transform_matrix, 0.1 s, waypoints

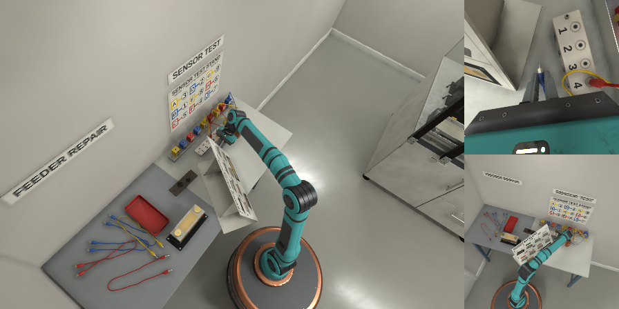R 731 -178 28, 3 48 -88, 100 -1 4, 13. Camera 302 538 1339, 22 -48 -85, -77 -62 15
matrix: -0.012 0.999 0.034 0.731 0.877 -0.005 0.480 -0.178 0.480 0.035 -0.877 0.028; gripper: 0.013

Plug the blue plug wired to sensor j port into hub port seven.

matrix: -0.123 0.985 0.117 0.734 0.881 0.053 0.471 -0.186 0.458 0.161 -0.874 0.049; gripper: 0.000
